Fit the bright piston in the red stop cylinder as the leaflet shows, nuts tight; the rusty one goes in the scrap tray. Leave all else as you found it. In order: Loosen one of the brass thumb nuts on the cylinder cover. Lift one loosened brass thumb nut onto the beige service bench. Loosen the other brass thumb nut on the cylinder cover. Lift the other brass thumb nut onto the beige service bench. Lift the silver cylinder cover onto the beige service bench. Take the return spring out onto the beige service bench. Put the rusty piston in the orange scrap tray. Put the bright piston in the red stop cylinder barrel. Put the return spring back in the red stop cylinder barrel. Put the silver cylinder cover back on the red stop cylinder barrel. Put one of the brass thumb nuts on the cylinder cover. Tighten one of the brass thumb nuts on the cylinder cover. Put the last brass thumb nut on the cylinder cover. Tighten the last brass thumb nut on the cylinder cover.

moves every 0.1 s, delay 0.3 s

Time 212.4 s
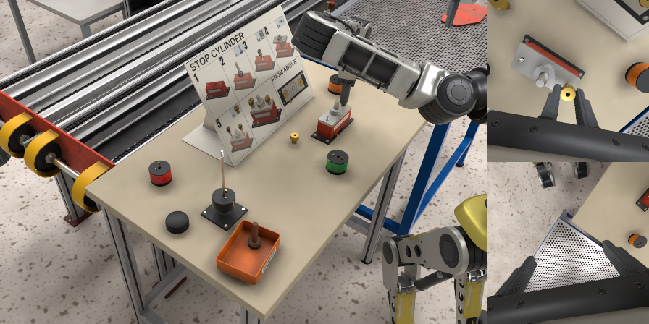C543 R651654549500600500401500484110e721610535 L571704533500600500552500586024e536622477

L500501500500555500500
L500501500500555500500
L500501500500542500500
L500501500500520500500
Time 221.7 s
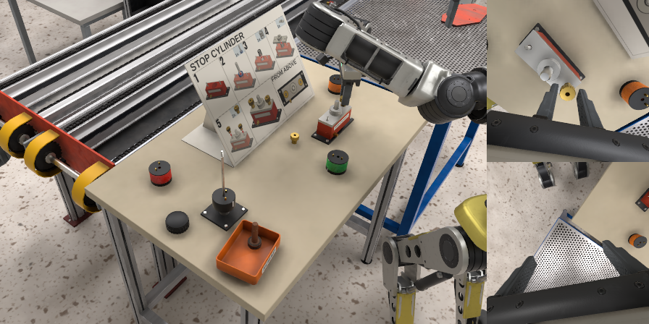C543 R651654549500600500401500484110e721610535 L571705533500600500485500599032e539617478

L500500500500446500500
L500500500500446500500
L500500500500445500500
L500500500500445500500
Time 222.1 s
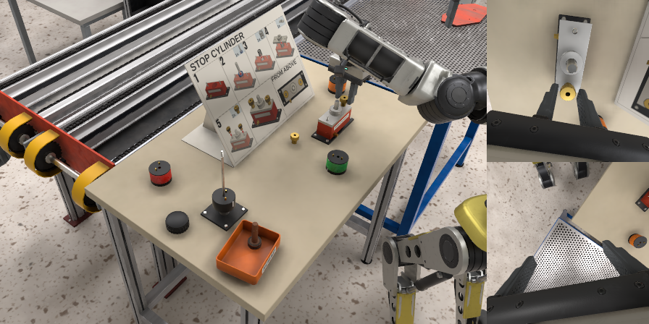C543 R651654549500600500401500484110e721610535 L571705533500600500416500555032e540615479

L500500500500445500500
L500500500500445500500
L500500500500445500500
L500500500500445500500e503496502
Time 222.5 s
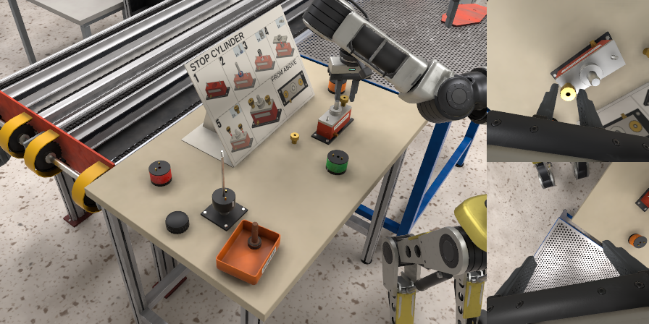C543 R651654549500600500401500484110e721610535 L572705533500600500403500475032e543611480

L500500500500445500500e500500500
L500500500500445500500e499501499
L500500500500445500500e499500499
L500500500500445500500
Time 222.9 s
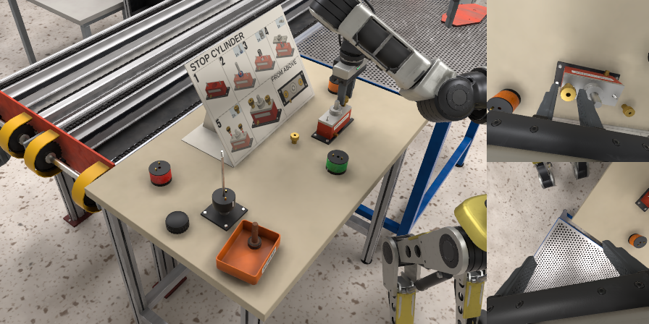C543 R651654549500600500401500484110e721610535 L572705534500600500454500411032e544609481

L500501500500449500500
L500500500500469500500
L500499500500489500500
hold
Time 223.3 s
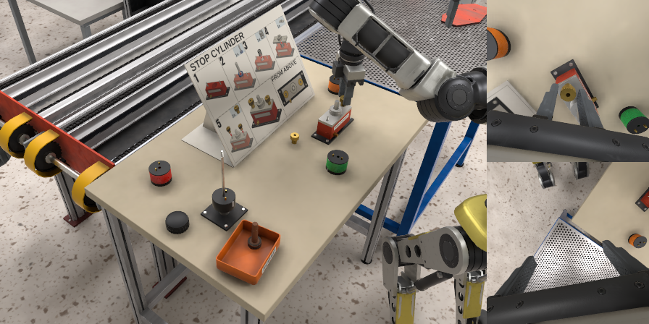C543 R651654549500600500401500484110e721610535 L571705533500600500543500410032e546607482

L500500500500500500468
hold
hold
hold
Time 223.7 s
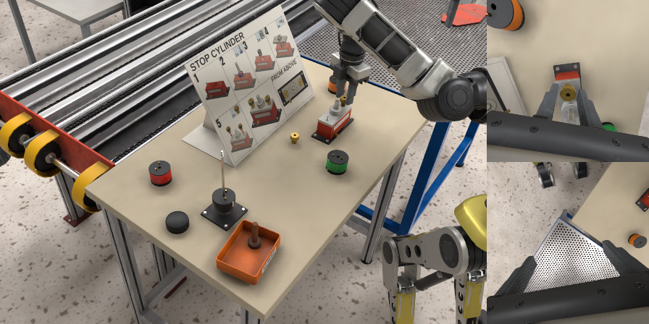C543 R651654549500600500401500484110e721610535 L572705534501600500552500414032e547606482

hold
hold
L500500500500504500500
L500500500500524500500
L500500500500545500500
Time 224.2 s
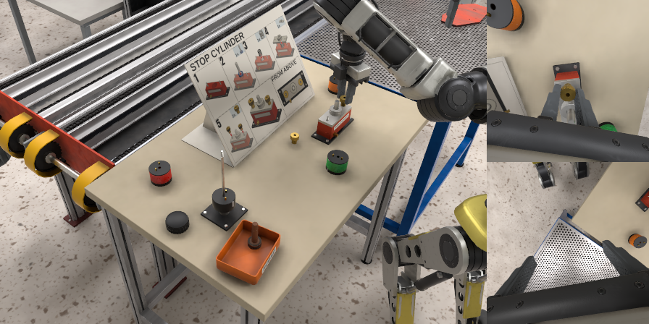C543 R651654549500600500401500484110e721610535 L572705533501600500551500414024e546606482

L500500500500553500500
L500500500500554500500
L500500501500555500500
L500500501500555500500
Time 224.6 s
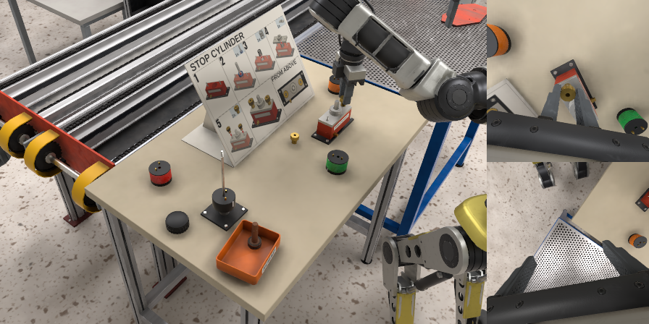C543 R651654549500600500401500484110e721610535 L572705533500600500498500400024e543610481

L500500501500555500500
L500500501500555500500
L500500501500555500500
L500500501500555500500
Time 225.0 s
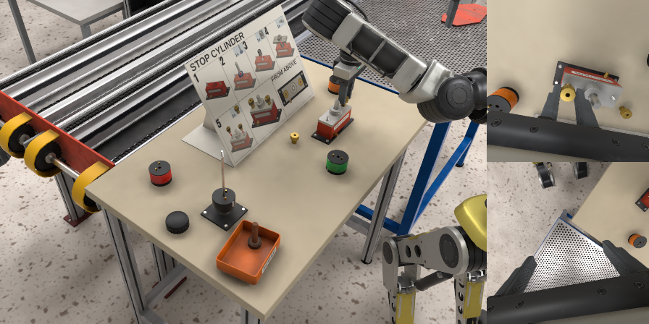C543 R651654549500600500401500484110e721610535 L571705533500600500418500443024e541614479

L500500501500555500500
L500500501500555500500
L500500501500555500500
L501500501500555500500
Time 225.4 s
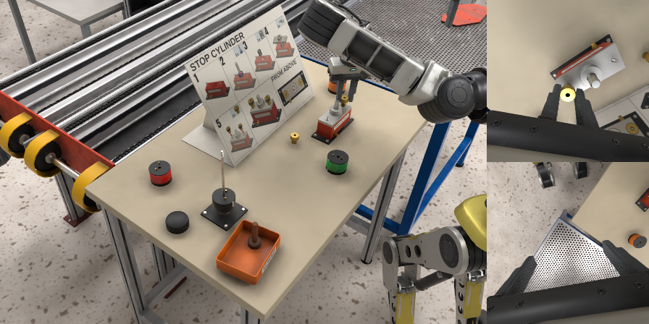C543 R651654549500600500401500484110e721610535 L571705533500600500403500522024e539617478

L501500501500555500500
L501500501499555500500
L501500501499555500500
L501500501500555499500e496508498
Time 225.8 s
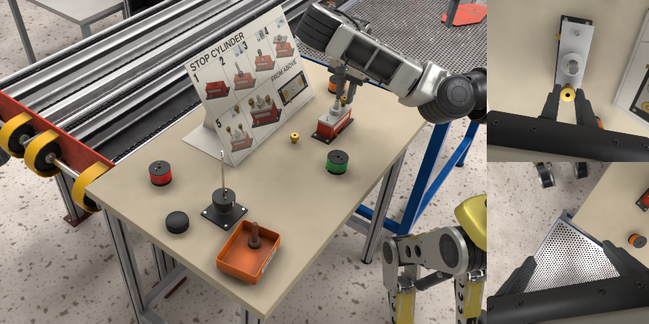C543 R651654549500600500401500484110e721610535 L571705533500600500451500587024e537619478

L501500501500555499500
L501500501500555499500
L501500500500556500500
L500500501500556500500e502496501
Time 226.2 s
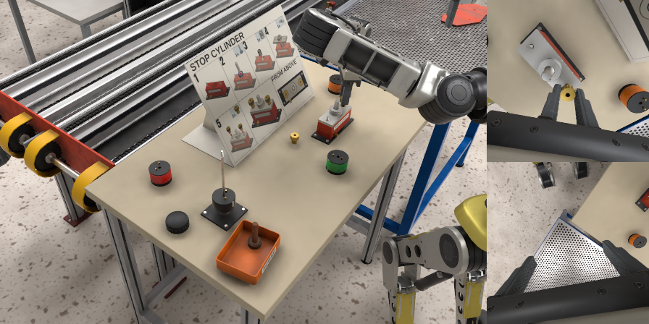C543 R651654549500600500401500484110e721609535 L571705533500600500531500595025e536622477

L501500501500556500500
L501500500500557500500
L501500500500557500500
L500500501500552500500
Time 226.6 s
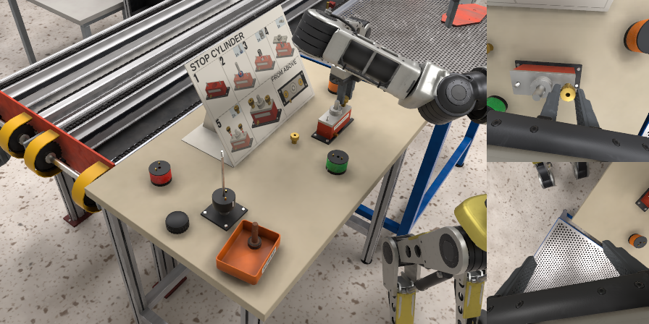C543 R651654549500600500401500484110e721610535 L571705533500600500592500540024e536621477

L501500500500533500500
L501500500500512500500
hold
hold
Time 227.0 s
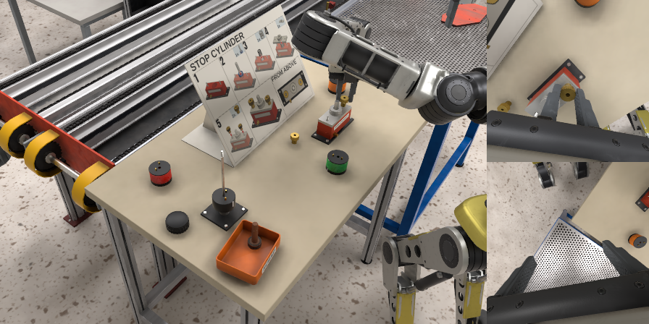C543 R651654549500600500401500484110e721610535 L571705534500600500599500483024e536623477

L500500500500501500514
hold
hold
hold
hold
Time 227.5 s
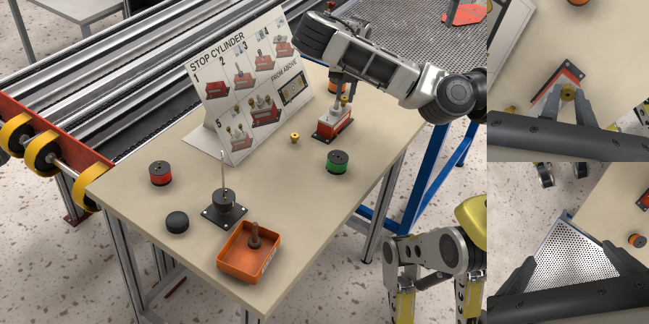C543 R651654549500600500401500484110e721610535 L571705534500600500598500481038e536623477

hold
L500488499
L499477499500497500500
L492479495500480500500
L485487490499462500500
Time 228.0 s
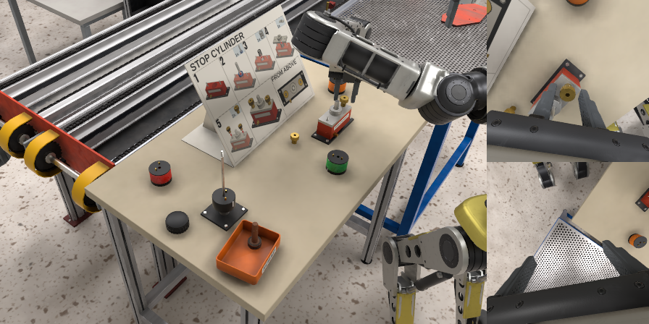C543 R651654549500600500401500484110e721610535 L571703533500600500598500481038e536622476

L480494486500452500500
L479498486500448500503e490512475
L479500486500447500500e491515476
L479500486500447500500e493514477
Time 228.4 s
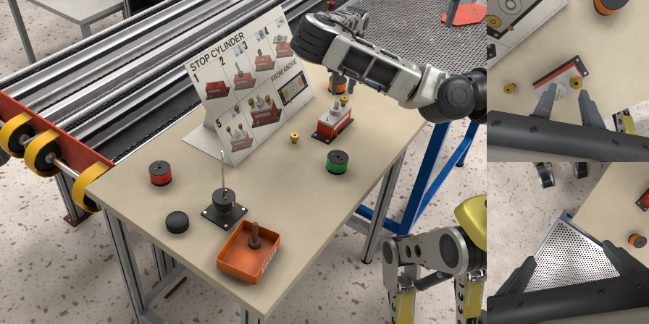C543 R651654549500600500401500484110e721610535 L565696529500600500592500539038e533622468

L479500486500447501500e494515477
L479500486499447501500e494519477
L479500486499447500500
L479500486500447500500
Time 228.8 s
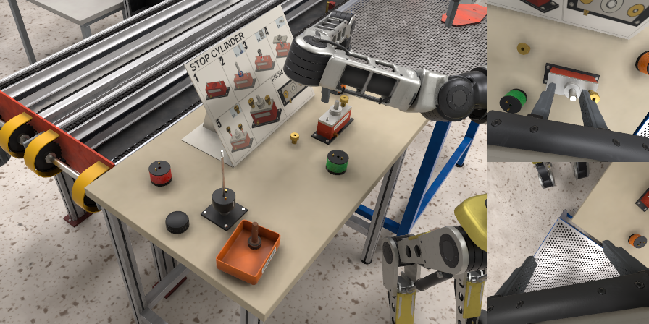C543 R651654549500600500401500484110e721610535 L556696523500600501545499590041e530629457

L479500485500447500500
L479500486500447501500
L479502486499447501500
L480505486499448500500
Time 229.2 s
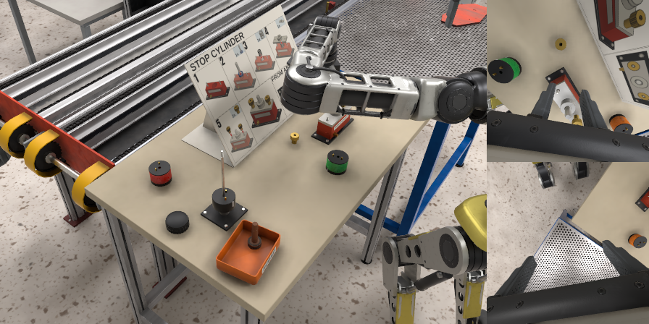C543 R651654549500600500401500484110e721610535 L547696517501600501466500594041e528641447

L481513486500450500500e505529487
L482522488500455500500e506525486
L488526492499470500500e504515490
L495525497500486501500
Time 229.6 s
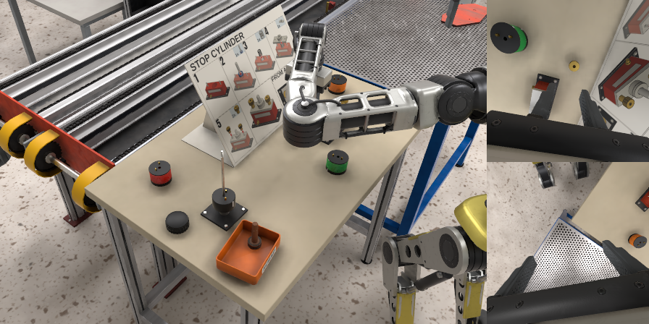C543 R651654549500600500401500484110e721610535 L537700510501600500406500534041e529655440

L499516499500496501500
hold
hold
hold
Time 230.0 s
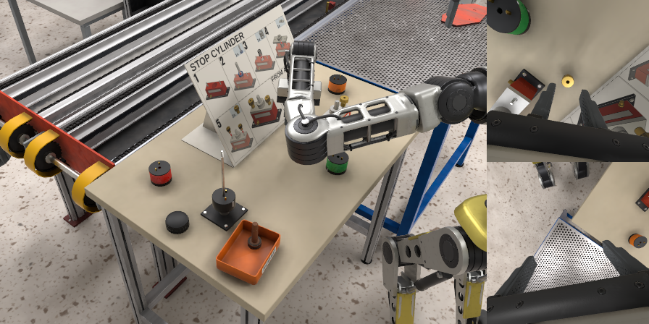C543 R651654549500600500401500484110e721610535 L535709509500600500401500513041e531660437

L500512500
L500523500
L500524499
L499519500
L500511500
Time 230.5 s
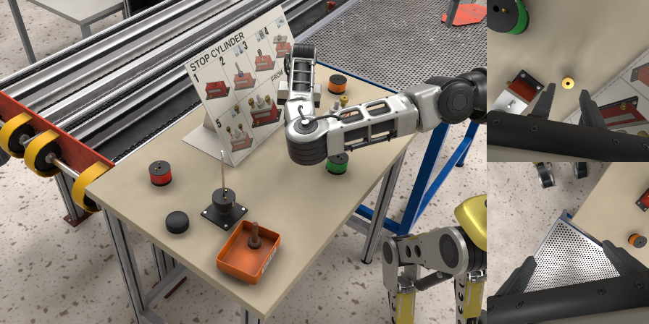C543 R651654549500600500401500484110e721610535 L535713509500600500401500514041e531660437

L500503500
hold
hold
L500500500500500500460
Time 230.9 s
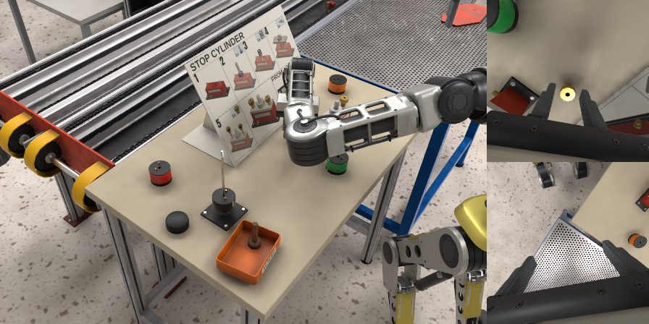C543 R651654549500600500401500484110e721610535 L535719509500600500401500514041e531661437

hold
hold
hold
hold
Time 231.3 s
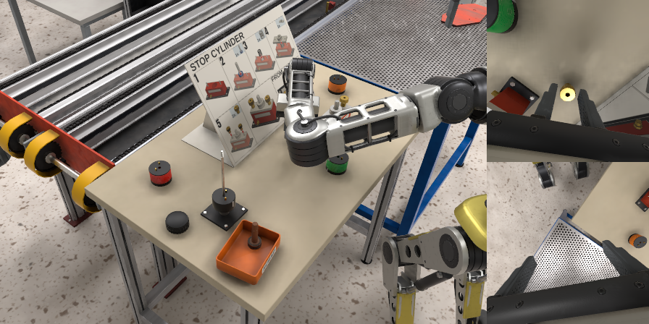C543 R651654549500600500401500484110e721610535 L535719509500600500401500514024e531661437

hold
L500487500
L500473500
L501460500500499500500
L502452501500495500500
L508456503500478500500
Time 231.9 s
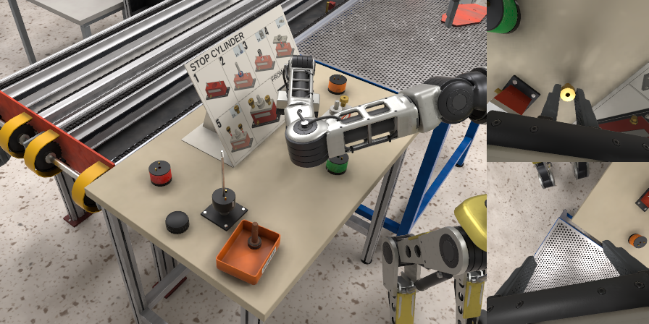C543 R651654549500600500401500484110e721610535 L535711509500600500401500514024e531661437

L514465505499460500500
L517477506499450500500
L519488506500445500500
L520495506501444500500
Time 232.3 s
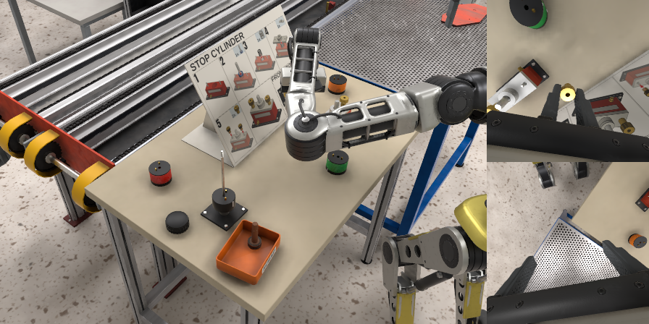C543 R651654549500600500401500484110e721610535 L538695510500600500402500481024e529656440

L519498506501444500500
L519499507501443499500
L519500507501443499500
L519501507500443500500
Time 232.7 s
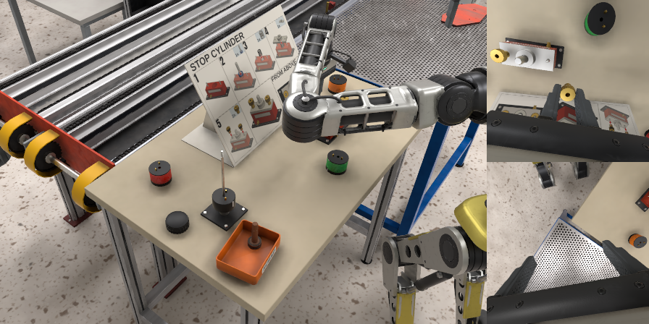C543 R651654549500600500401500484110e721610535 L547692512499600500448499414024e528647444

L519502506500445500500e501480513
L515509505501457500500
L510517503501471500500
L505520502500484500500
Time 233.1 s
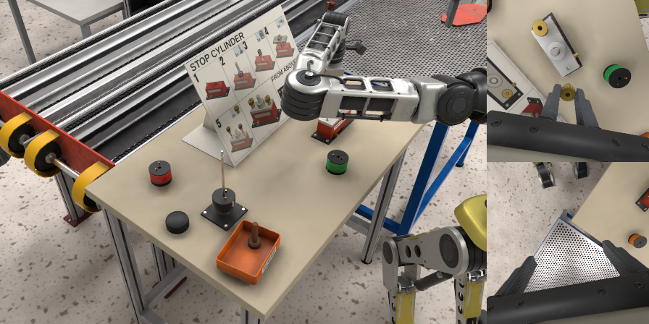C543 R651654549500600500401500484110e721610535 L555692515500600499531499405024e528637449

L502518501
L500510500
hold
hold
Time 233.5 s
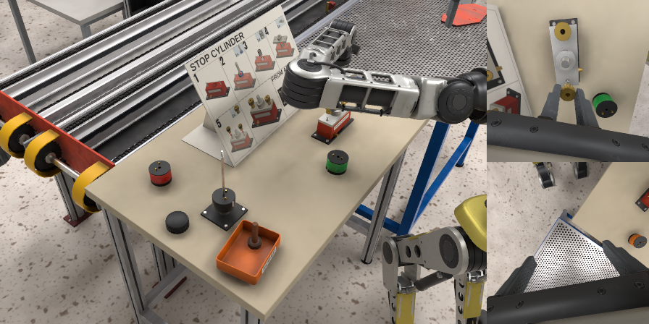C543 R651654549500600500401500484110e721610535 L558700516500600499556500417024e529635452

hold
L500503500
L499507500
L499508500
L500508500
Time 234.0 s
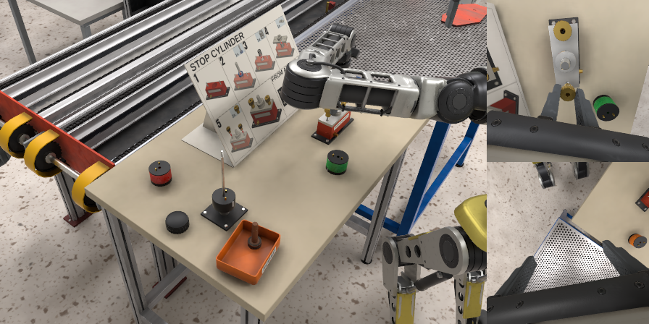C543 R651654549500600500401500484110e721610535 L558701516500600500556500417024e529635452

L500505500500500500500
L499502500
hold
hold
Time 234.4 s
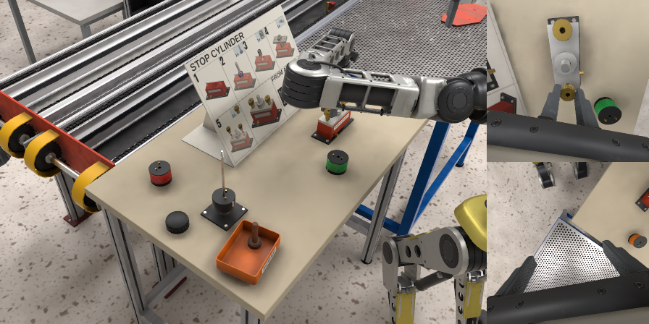C543 R651654549500600500401500484110e721610535 L558704516500600500556500417024e529635452

L499502500500522500500
L499502500500543500500
L499502500500550500500
L499502500500552500500
L499502500500552499500e499506498
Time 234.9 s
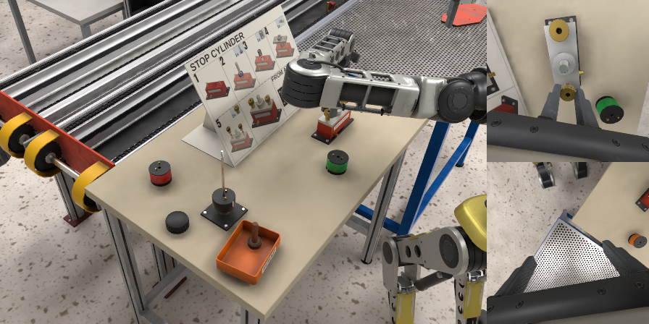C543 R651654549500600500401500484110e721610535 L558704516500600500527500404024e529635452

L499502500500552499500
L499502501500552500500
L499502501500551500500
L499502501500551500500
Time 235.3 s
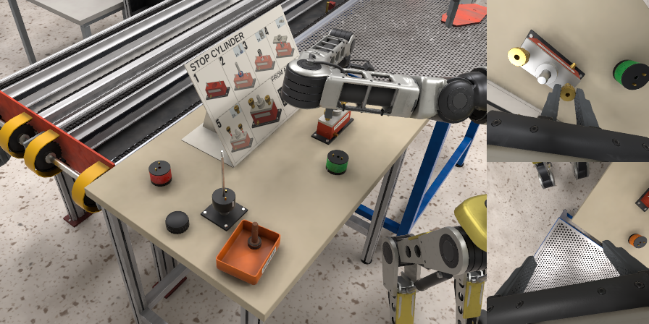C543 R651654549500600500401500484110e721610535 L558704516500600500461500408024e528637451

L499502501500552500500
L499502501500552500500
L499502501500552500500
L500502501500552500500
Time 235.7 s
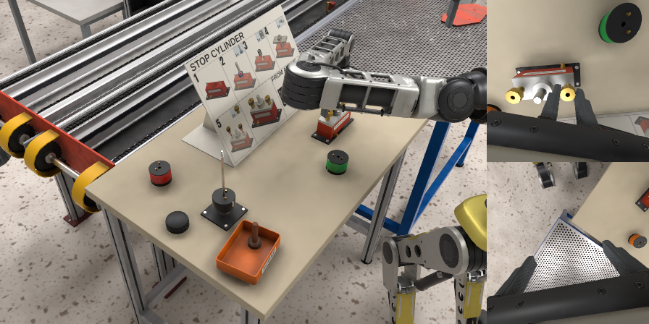C543 R651654549500600500401500484110e721610535 L558704516500600500407500462024e528636452

L500502501500551500500e500502501
L500502501500551500500
L500502501500552499500
L500502501500552499500
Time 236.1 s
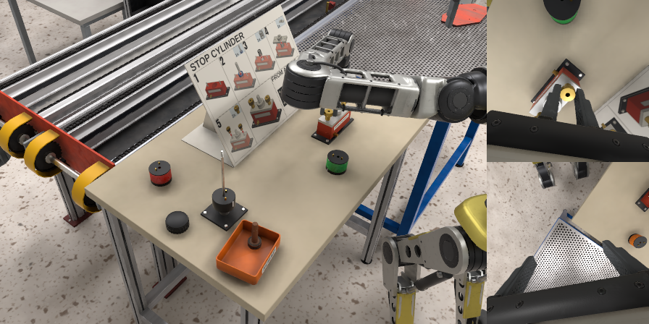C543 R651654549500600500401500484110e721610535 L558704516500600500408500538024e528636452

L500502501500552500500
L500502501500552500500
L501502501500552499500
L501502500500552499500e500502500
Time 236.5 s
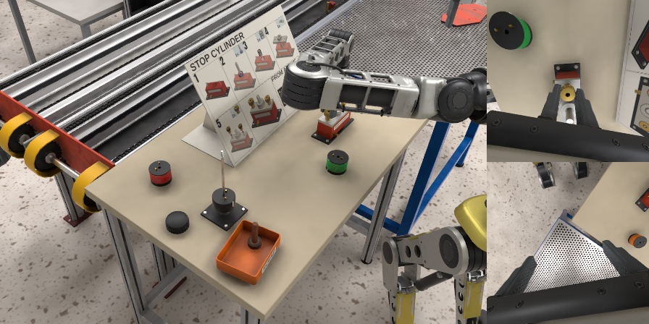C543 R651654549500600500401500484110e721610535 L558704516500600500461500592024e528636452

L501503500500551500500
L501503500500551500500
L500503500500552499500
L500503500499552499500e499503499
